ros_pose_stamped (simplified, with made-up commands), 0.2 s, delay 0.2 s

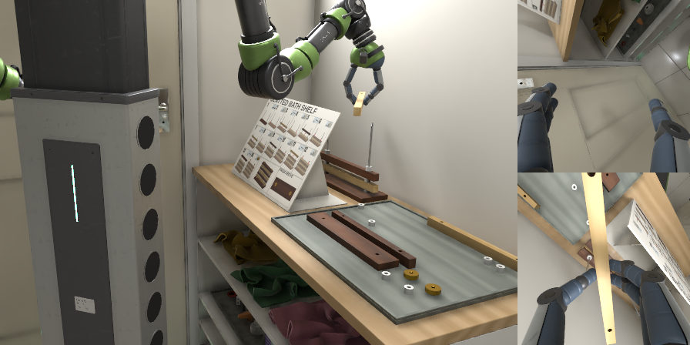R 452 -466 296, -2 9 -100, -4 99 9, 12, tips 0 -16 144, 12 13 147, -12 13 146. L 237 193 66, 75 -13 -64, -63 11 -77, 126, tips 0 75 145, 12 -74 147, -12 -74 147. Base. Camera -929 -583 475, 92 27 -28, 29 -96 2
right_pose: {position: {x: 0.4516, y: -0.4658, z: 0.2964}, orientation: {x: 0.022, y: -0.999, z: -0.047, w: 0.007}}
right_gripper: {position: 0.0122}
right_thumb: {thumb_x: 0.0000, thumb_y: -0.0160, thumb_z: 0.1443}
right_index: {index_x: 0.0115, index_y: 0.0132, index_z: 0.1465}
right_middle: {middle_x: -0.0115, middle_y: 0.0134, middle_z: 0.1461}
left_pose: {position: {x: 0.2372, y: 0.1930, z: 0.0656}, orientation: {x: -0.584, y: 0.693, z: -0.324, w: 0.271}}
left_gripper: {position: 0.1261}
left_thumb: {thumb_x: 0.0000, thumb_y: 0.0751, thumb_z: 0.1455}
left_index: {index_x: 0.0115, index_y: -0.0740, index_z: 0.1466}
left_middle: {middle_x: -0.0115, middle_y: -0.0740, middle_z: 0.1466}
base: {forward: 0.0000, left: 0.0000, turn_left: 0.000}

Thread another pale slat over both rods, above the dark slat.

right_pose: {position: {x: 0.5435, y: -0.4203, z: 0.2707}, orientation: {x: 0.298, y: -0.953, z: -0.044, w: 0.013}}
right_gripper: {position: 0.0004}
right_thumb: {thumb_x: 0.0000, thumb_y: 0.0010, thumb_z: 0.1372}
right_index: {index_x: 0.0115, index_y: -0.0017, index_z: 0.1398}
right_middle: {middle_x: -0.0115, middle_y: -0.0007, middle_z: 0.1403}
left_pose: {position: {x: 0.2372, y: 0.1931, z: 0.0656}, orientation: {x: -0.583, y: 0.693, z: -0.324, w: 0.272}}
left_thumb: {thumb_x: 0.0000, thumb_y: 0.0752, thumb_z: 0.1454}
left_index: {index_x: 0.0115, index_y: -0.0741, index_z: 0.1465}
left_middle: {middle_x: -0.0115, middle_y: -0.0741, middle_z: 0.1465}
